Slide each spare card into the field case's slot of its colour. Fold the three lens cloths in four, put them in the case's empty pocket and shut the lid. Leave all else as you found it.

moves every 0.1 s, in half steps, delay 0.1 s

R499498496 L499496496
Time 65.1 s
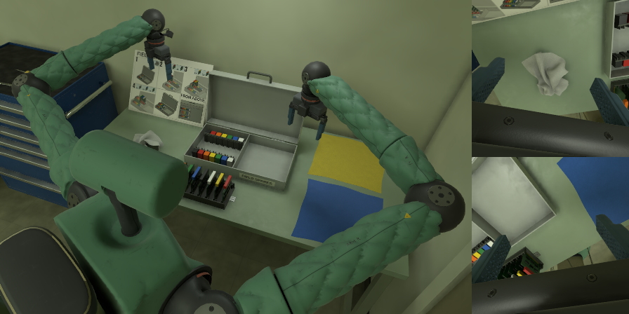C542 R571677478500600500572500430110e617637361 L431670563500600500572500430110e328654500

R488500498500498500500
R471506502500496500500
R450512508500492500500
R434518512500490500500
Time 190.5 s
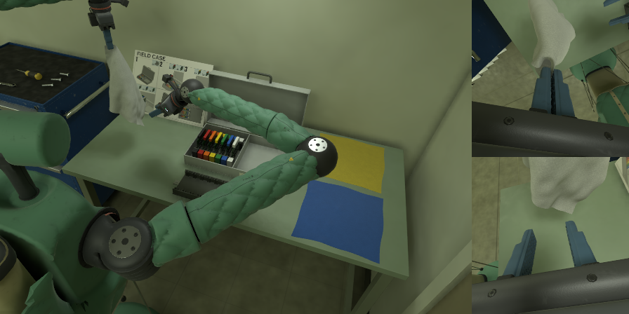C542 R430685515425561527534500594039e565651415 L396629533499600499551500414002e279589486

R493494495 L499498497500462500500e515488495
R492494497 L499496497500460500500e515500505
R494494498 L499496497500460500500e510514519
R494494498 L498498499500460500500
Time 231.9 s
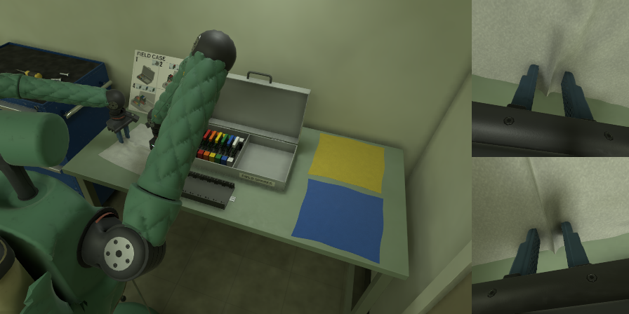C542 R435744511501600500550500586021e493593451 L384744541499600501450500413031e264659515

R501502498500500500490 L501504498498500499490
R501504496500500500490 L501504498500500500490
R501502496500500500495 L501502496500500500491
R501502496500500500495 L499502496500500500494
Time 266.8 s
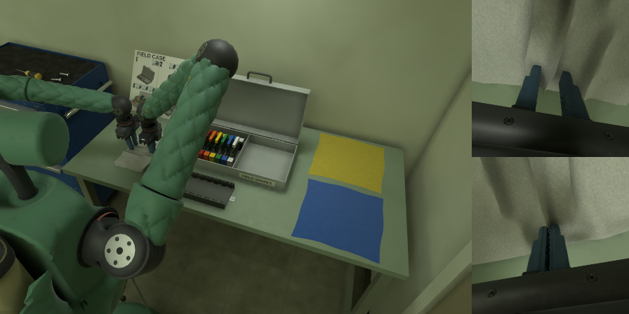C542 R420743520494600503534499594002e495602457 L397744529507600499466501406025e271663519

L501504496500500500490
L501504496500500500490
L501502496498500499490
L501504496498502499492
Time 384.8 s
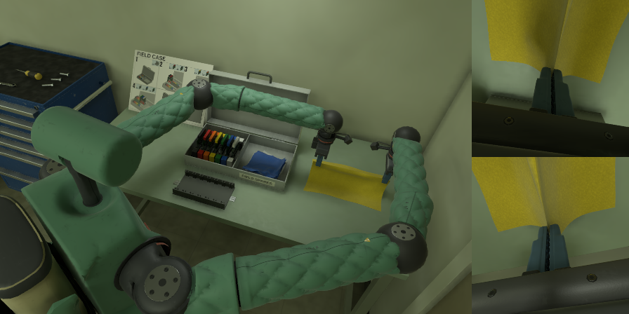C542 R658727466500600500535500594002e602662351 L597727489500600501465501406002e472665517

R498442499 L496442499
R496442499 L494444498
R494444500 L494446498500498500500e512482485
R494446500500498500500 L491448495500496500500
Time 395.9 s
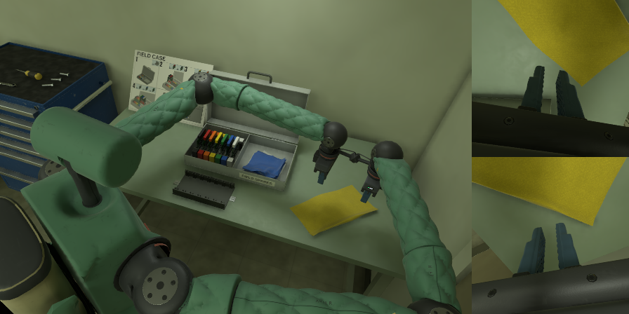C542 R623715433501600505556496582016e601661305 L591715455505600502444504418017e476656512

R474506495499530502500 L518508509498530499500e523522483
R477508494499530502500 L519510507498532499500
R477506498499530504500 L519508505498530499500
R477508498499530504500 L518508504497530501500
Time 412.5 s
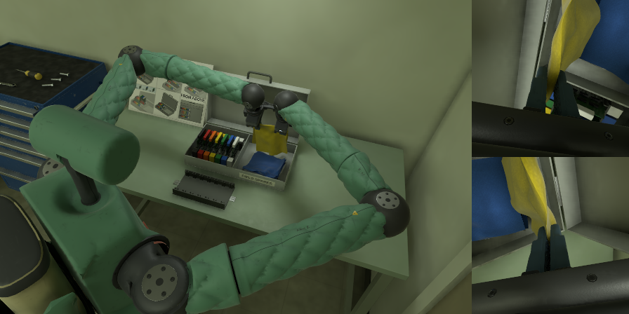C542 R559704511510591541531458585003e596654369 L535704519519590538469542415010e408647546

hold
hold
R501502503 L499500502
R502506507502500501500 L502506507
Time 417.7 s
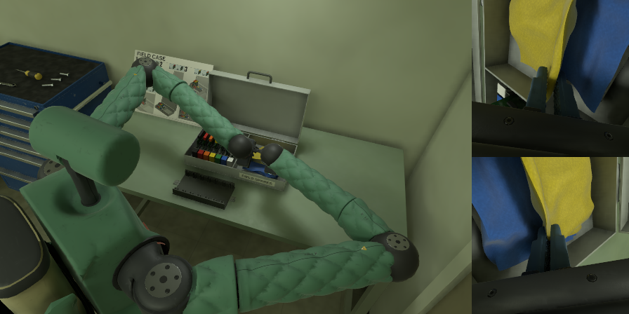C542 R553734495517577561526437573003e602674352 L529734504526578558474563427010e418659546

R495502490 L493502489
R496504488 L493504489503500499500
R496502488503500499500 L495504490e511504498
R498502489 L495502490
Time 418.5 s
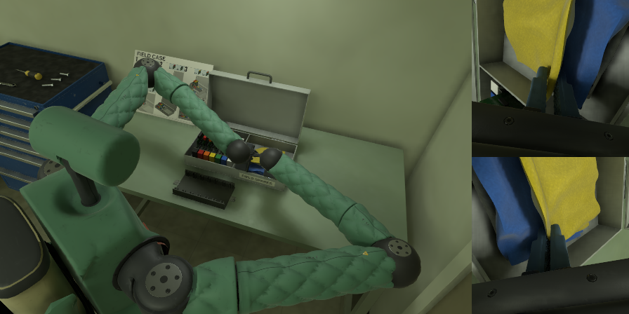C542 R552736492518577562526436572003e603675349 L527736500526576559474565428010e420659545

hold
R498496499500500500512 L496496499500500500512
hold
hold
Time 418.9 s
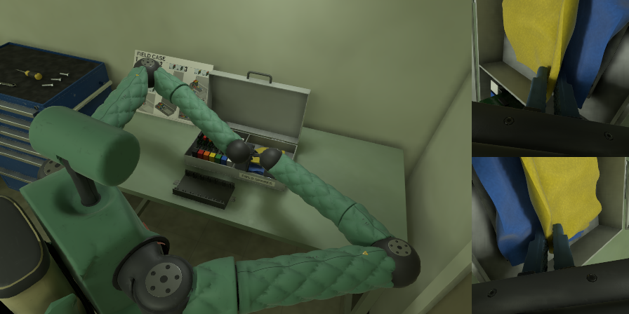C542 R552736492518577562526436572015e603675349 L527736500526576559474565428021e420659545

hold
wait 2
R496496494 L498496495
R493492489503500499500 L496492488
R490486480 L492488480
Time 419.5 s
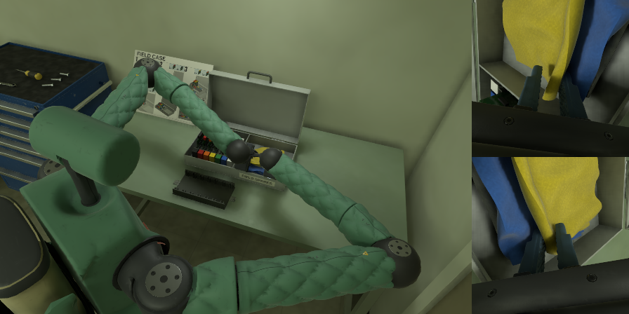C542 R552736491518577562526436572015e603675349 L527736500526576559474565428022e420659545

R488482474 L489484473503500499500
R487478470e502494484 L486480469
R486476467e504490478 L486476467500500500500
R488472468497498501500e500484483 L486472467496500501500
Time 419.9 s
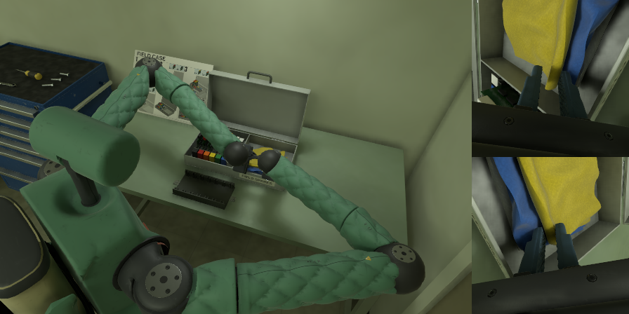C542 R550733486518576563526435571015e603675345 L525733495526576560474565429022e422658544

R487468470493498502500e500480487 L487468470493500502500e506488496
R491466473490500503500e498476495 L488466474490500503500
R491462478488500504500e498470499 L491460478488500504500
R490464480483500505500e498472506 L490464480485500505500
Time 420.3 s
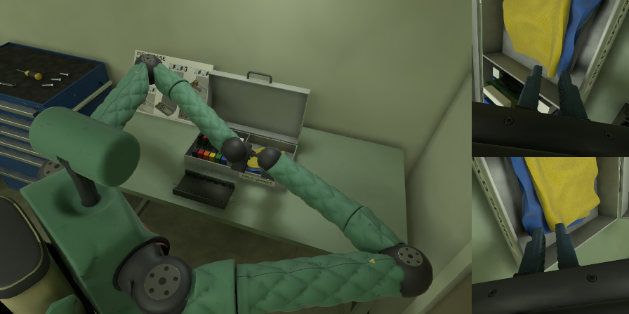C542 R548726480516579559527439574015e603669341 L523726489525579556473561426022e422654544

R493456483483500507500e497468508 L493458483483500507500
R493460485481500506500e495468513 L492462487481500506500
R498460487478500507500e495468515 L493460489478500507500
R499460491476500508500e494472521 L495458492478500509500
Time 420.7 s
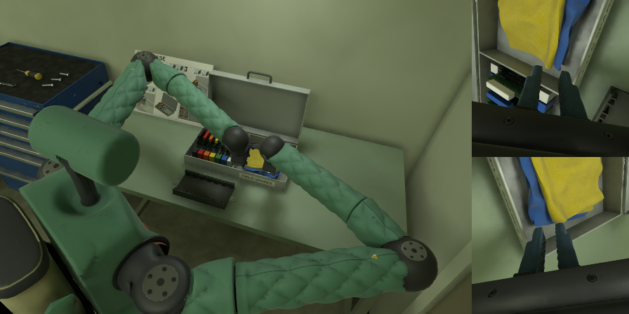C542 R547719476513586549529450582015e603662341 L522719485522586545471550419022e419652544

R502458494476500508500e493470525 L496456494476500508500
R502460494476500508500 L495462496476500508500
R502462494478500507500 L496464501476500506500
R501470496481500506500 L496470499481500506500
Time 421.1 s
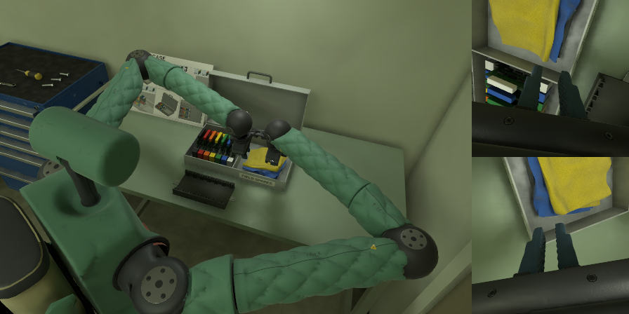C542 R548711475507594533532466589015e601655344 L521711484516594530468534411022e414651545

R503476497485500505500 L498476499485500505500
R501484498490500503500 L497484497492500504500
hold
R496496499 L498496499500500500500
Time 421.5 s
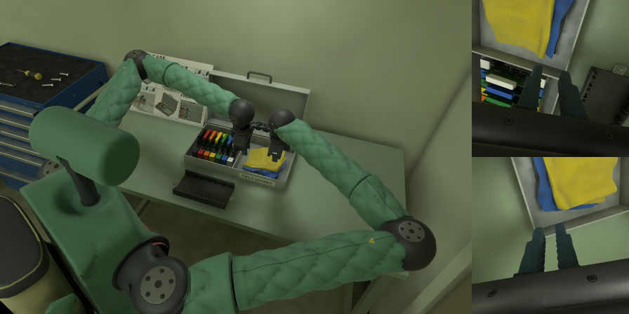C542 R549707475504597525533475591015e600652347 L521707484513597522467525409022e412651546

R496496499500500500500
R498496499
hold
hold
R498498499
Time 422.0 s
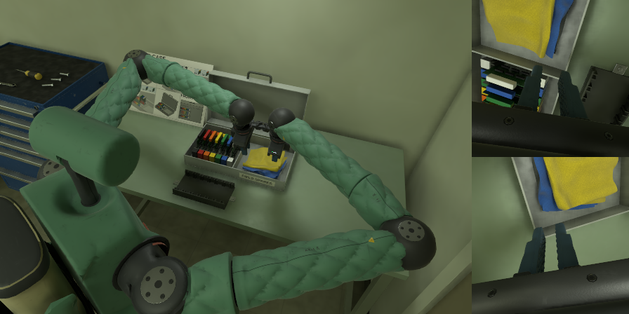C542 R549707475504597524533476591015e600652347 L521707485513597522467525409022e412651546

R500498500
hold
R498498499
hold
R499496496500500500535 L500496500498500499478
R505492487496502501500 L505498510497500501500
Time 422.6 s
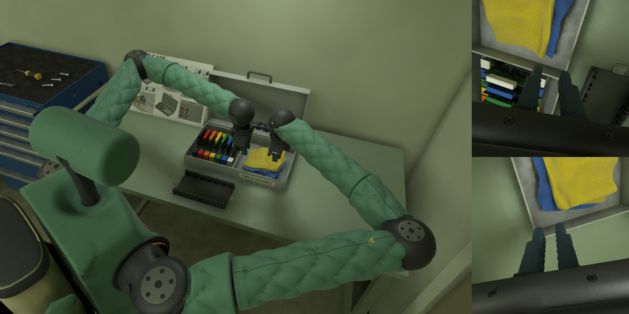C542 R549707475504597524533476591015e600652347 L521707484513597522467525409022e412651546

R513488475493506502500 L512502521
R522484463489508502500 L518506534497500503500
R529482455484508503500 L523508542494500504500e506516502
R533478448482510504500 L529508549494498504500e508518503
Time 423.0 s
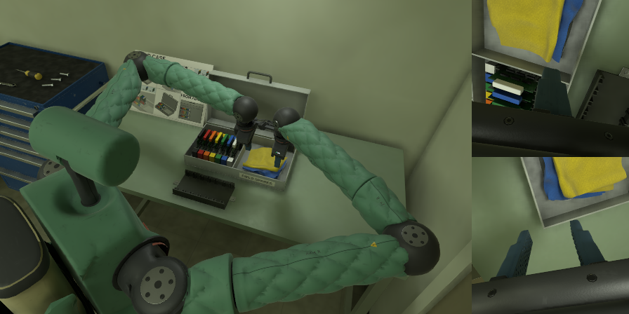C542 R552705469503598518537482591050e601651344 L524708490511598519467522408000e412653546

R535476445482512504500 L530510551494498504500e513518500
R536478441482512504500 L532510554494500504500
R537480439482510504500e501494468 L531508556494500504500
R532484439486508503500e501496462 L530512553492500504500
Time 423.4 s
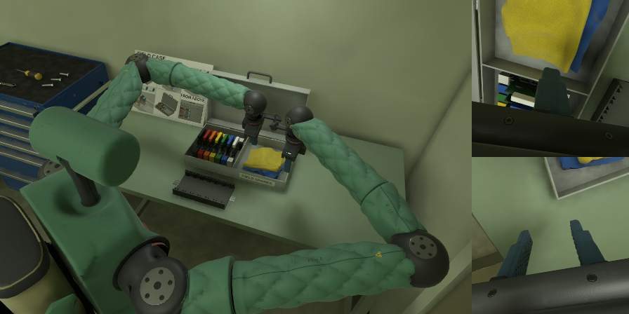C542 R560701458501600505544495590050e601649336 L531711501507599515466516407000e413655546

R531490439 L530518553492500504500
R529496438496502501500 L528526553494500504500
R531498439 L527530548494500504500
R529502438 L524538545
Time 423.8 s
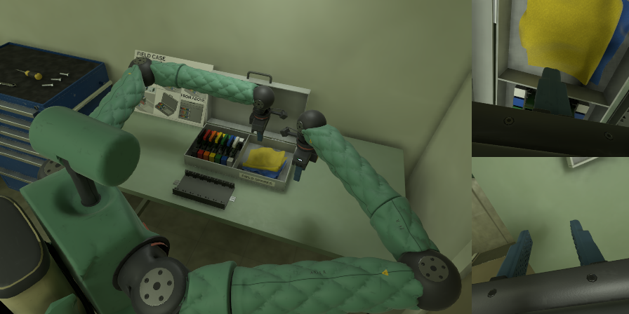C542 R567700445500600500547500588050e601649325 L538715512504599510466510407000e415659546

R527504435 L523544542497500501500e527530497
R526502439 L519546536497500501500e522530497
R526500439 L517550536e522532497
R522502444 L513548530496498499500
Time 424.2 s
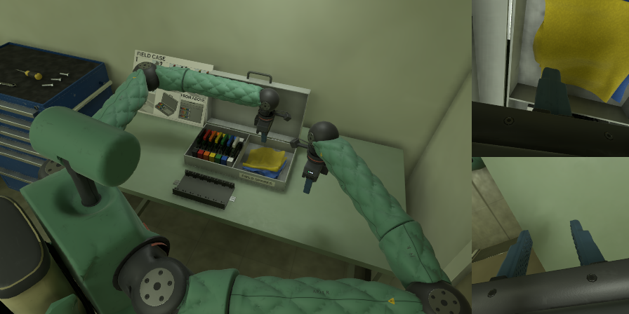C542 R573701432500600500547500588050e600653311 L543725520502600507466507406000e418664546

R520502450 L511542527
R514500460 L509534522497500501500
R510498472 L507524515
R505498487 L502510507
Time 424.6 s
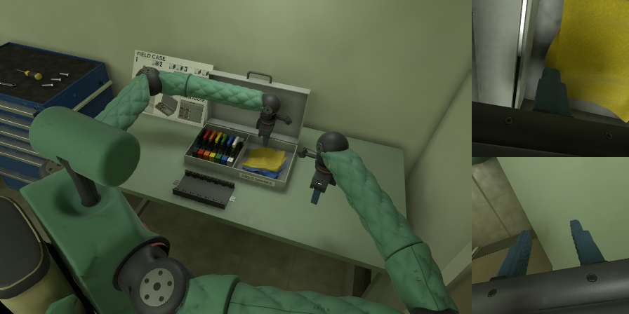C542 R577702423500600500547500588050e598656299 L546734525501600505466505406000e420669546

R499498496
hold
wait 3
R496496499
hold
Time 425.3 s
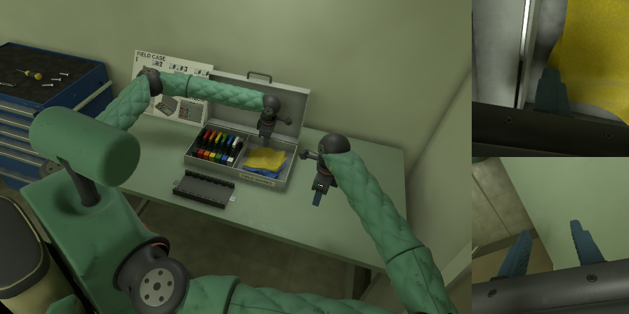C542 R578702422500600500547500588050e598656297 L546735526501600505466505406000e420670546

R496496501
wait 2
L497508501
L497518501
L496524501
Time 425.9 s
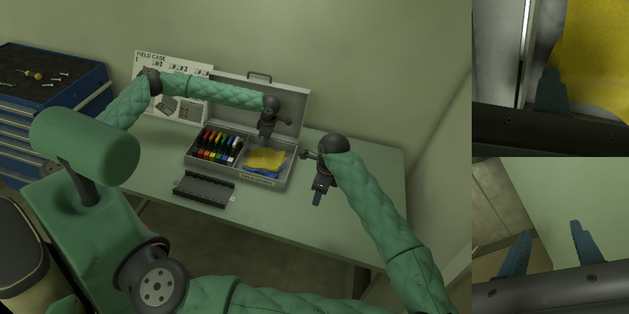C542 R578702422500600500547500588050e598656298 L546735526502600505466505406000e420671546

L496524501
L496524501
L497522501e514514497
L498512499
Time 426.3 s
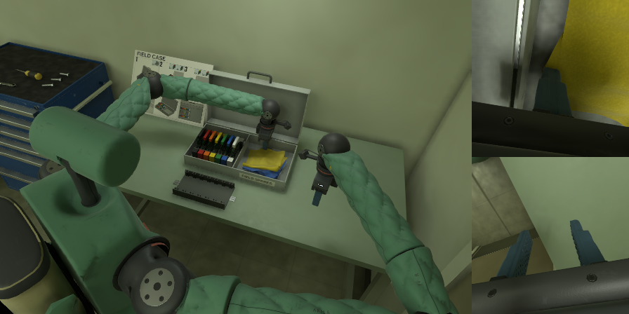C542 R578702422500600500547500588050e598656298 L546741526501600505466505406000e420674546

L499510502
hold
hold
hold
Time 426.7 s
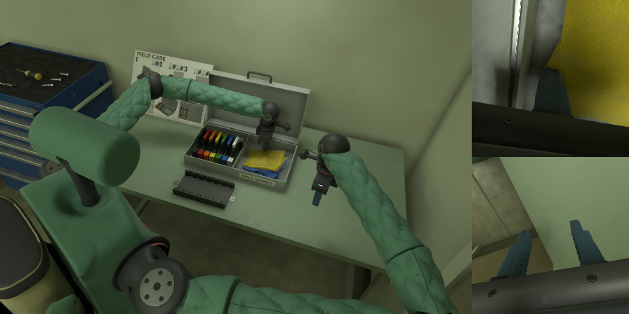C542 R578702422500600500547500588050e598656298 L546742526501600505466505406000e421674546

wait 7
L494498500
L491500501
L485500501
L481498500
L477498500
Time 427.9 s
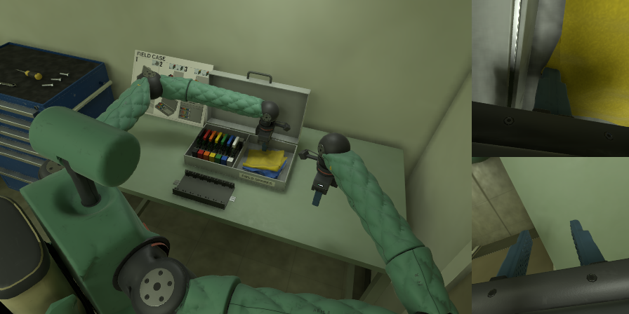C542 R578702422500600500547500588050e598656298 L545743526502600505466505406000e420674547

L477500500
L478500501
L483500500
L487500500500500500500
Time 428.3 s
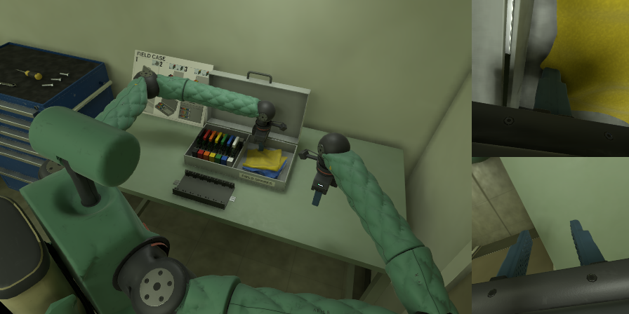C542 R578702422500600500547500588050e598656298 L541742526502600505466505406000e416674548

hold
hold
hold
L496484501
L494466500
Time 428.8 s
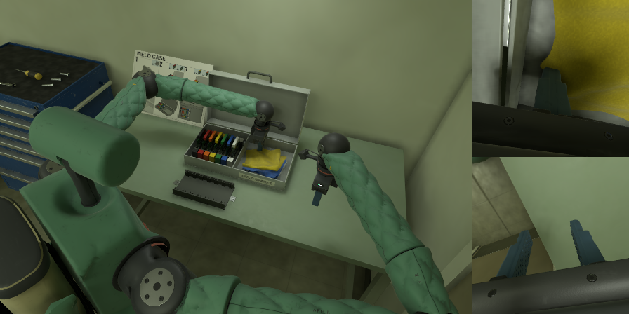C542 R578702422500600500547500588050e598656298 L540742526502600505466505406000e415674548

L494440498
L493424495
L489420490e503466497
L483422483e499464497
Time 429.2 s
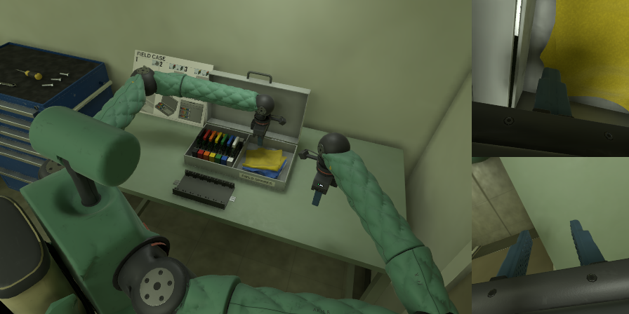C542 R578702422500600500547500588050e598656297 L540733526502600505466505406000e414670548

L478422479
L477424477
L477424477
L478428477
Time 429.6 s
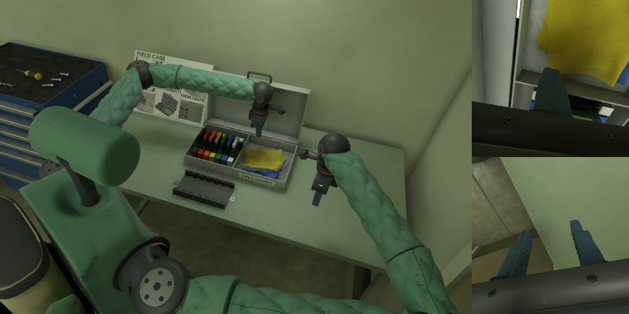C542 R578702422500600500547500588050e598656297 L536717522502600505466505406000e411662548

L483440483e501476496
L488462487e506482496
Re502496507 L492480493
hold
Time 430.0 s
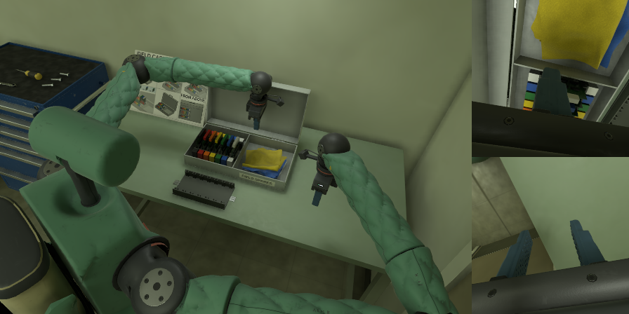C542 R578702422500600500547500588050e598656297 L533705518502600505466505406000e409656547

hold
hold
hold
hold
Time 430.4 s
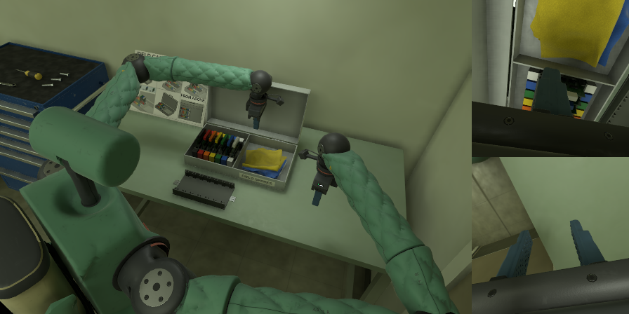C542 R578702422500600500547500588050e598655297 L533705518502600505466505406000e409656547

L506504500503502499500
L516512502503502497500
L526522503506500496500
L533526503506500494500
L539530503508500495500
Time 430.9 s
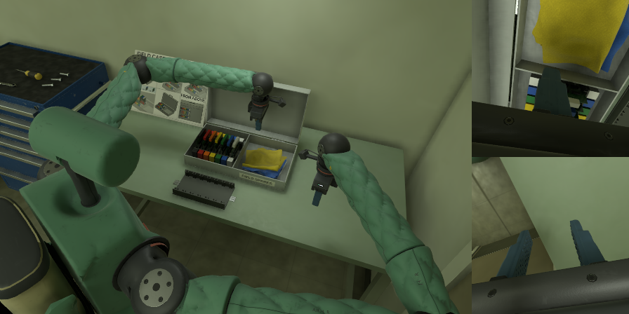C542 R578702422500600500547500588050e598655297 L536708518503600507466508406000e412657547

L540530506509500493500
L542530507509500493500
L541532504511502493500
L543532505511502493500
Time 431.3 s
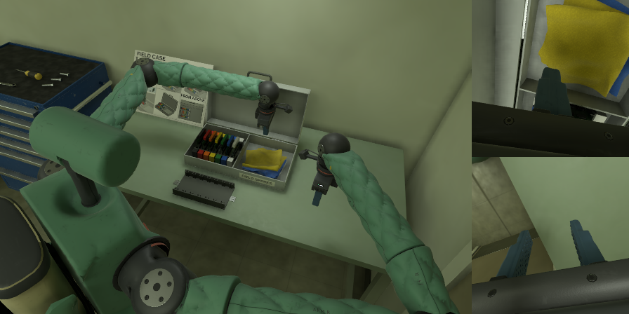C542 R578702422500600500547500588050e598655297 L545714519508599513466515407000e418660546

L543532505510500491500e545514488
L542532507510500491500
L538534505509502493500
L531540503508502495500
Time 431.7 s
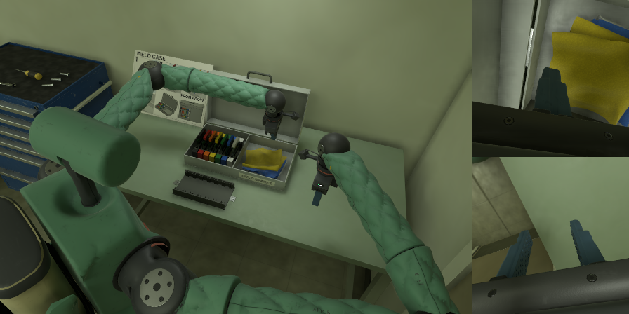C542 R578702422500600500547500588050e598655297 L554722520513597520467523409000e425662544

L522544504506500496500
L512550502
L506550502
L499548502
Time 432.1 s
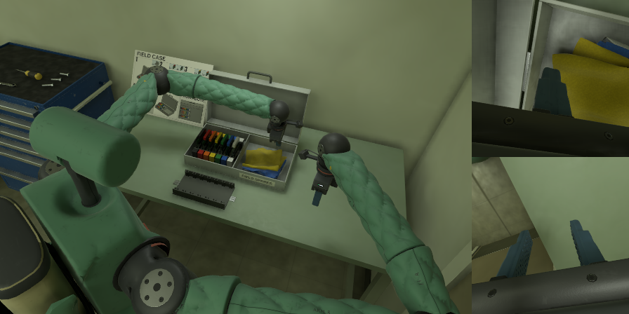C542 R578702422500600500547500588050e598655298 L560731521515596524467527410000e430667543

L497542501e514526497
L497532501e510520497
L498520499e510518497
L498512499e510516497
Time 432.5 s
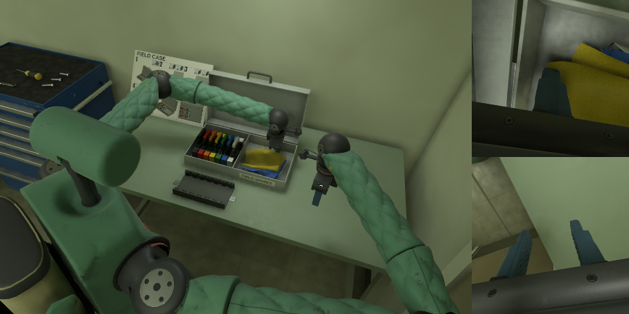C542 R578702422500600500547500588050e598655297 L560740521515596524467527410000e430671543

hold
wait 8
L497500501
hold
hold
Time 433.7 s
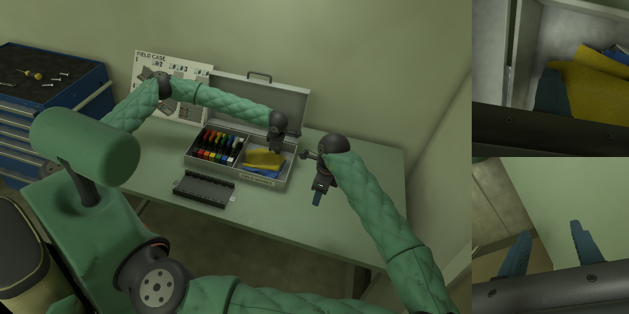C542 R578702422500600500547500588050e598655298 L560742522515596524467528410000e431672543

hold
L499500497
L501500496
L506500494
L512500490
L515500486
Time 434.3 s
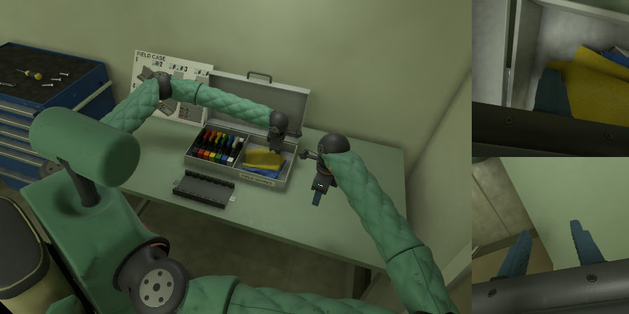C542 R578702422500600500547500588050e598655298 L561742521515596524467528410000e432672542

L516500485
L514500486
L508500490
L505500493
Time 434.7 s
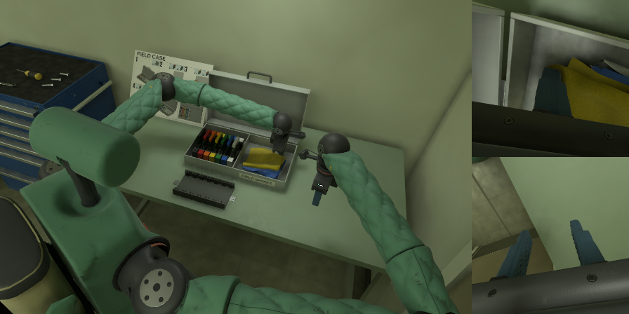C542 R578702422500600500547500588050e598655298 L564742519515596524467528410000e435672541

hold
hold
hold
L497484497
L498466495499500497500
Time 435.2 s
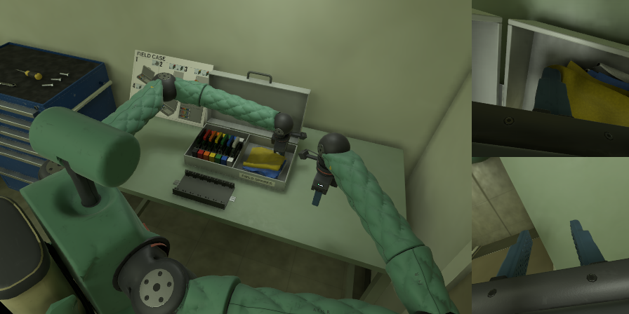C542 R578702422500600500547500588050e598655298 L565742518515596524467528410000e436672541

L496444494
L489432494e501474498
L474426495497500501500e489470502
L458430493494498504500e476474506
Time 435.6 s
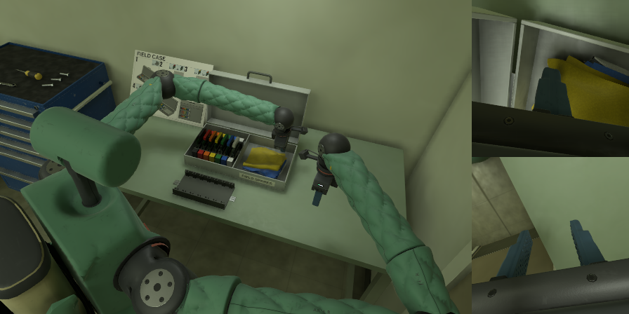C542 R578702422500600500547500588050e598655297 L564733517516596523467528410000e434668541

L445436493492498505500e471482509
L441436492491500507500e467480509
L437440492491500507500e467482509
L436440490491498507500e465482509
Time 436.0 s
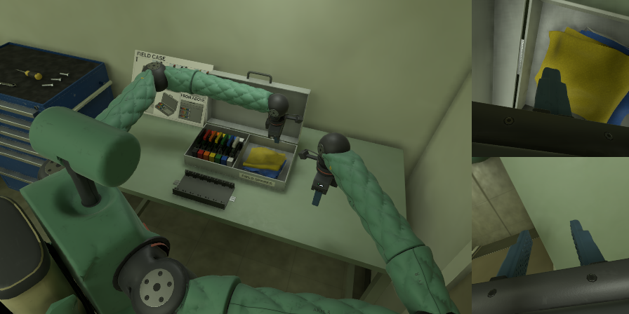C542 R578702422500600500547500588050e598655298 L555720516513597519467522408000e427662543

L438440490489498507500e468484507
L439444491491500507500e470486506
L443446492491500507500e473486505
L450452493491500507500
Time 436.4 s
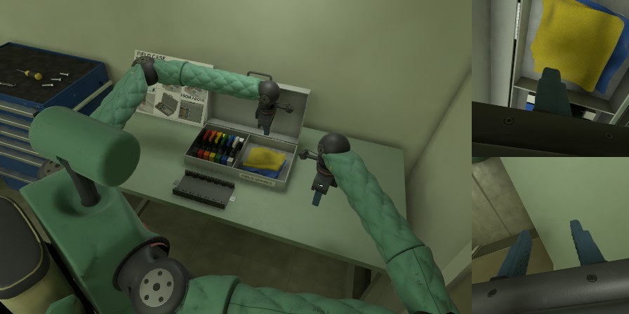C542 R578702422500600500547500588050e598655297 L542708514508599513466515407000e417657546

L460464494
L470472496497500503500
L482482498
hold
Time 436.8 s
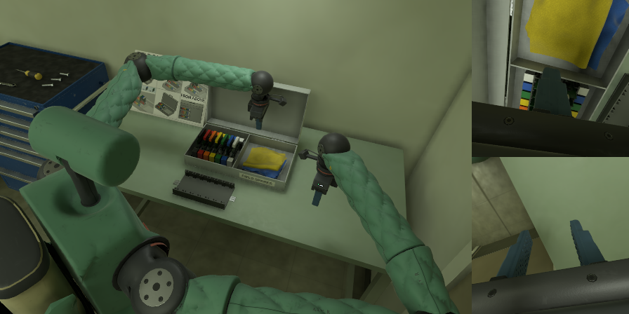C542 R578702422500600500547500588050e598655297 L534701513504600509466510406000e411654546

hold
hold
L494482504499500502535
L492462510
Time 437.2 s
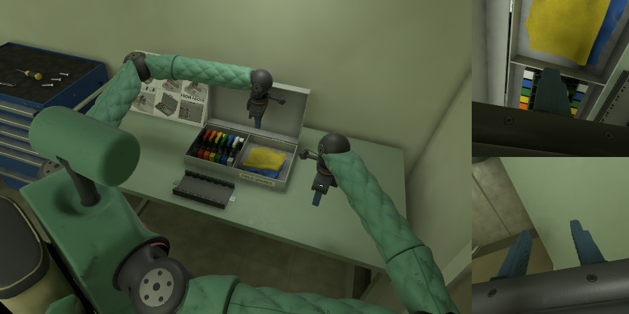C542 R578702422500600500547500588050e598655297 L534700513504600508466509406000e411654546

L488440515
L485432518e498476495
L486422522e496470494
L485416524e498468493
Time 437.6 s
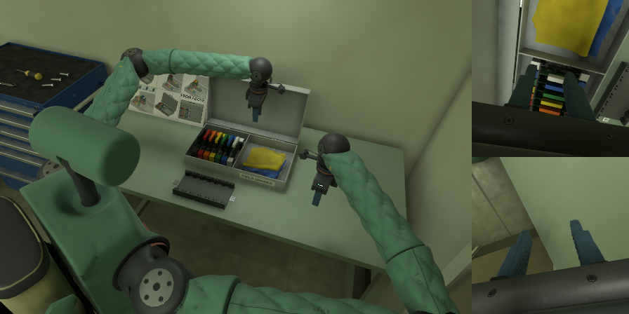C542 R578702422500600500547500588050e598655297 L532688516503600508466509406035e409650546

L485416524e503472492
L485414529e505472491
L489418536499498502500e505474491
L493422544497498501500e507478492
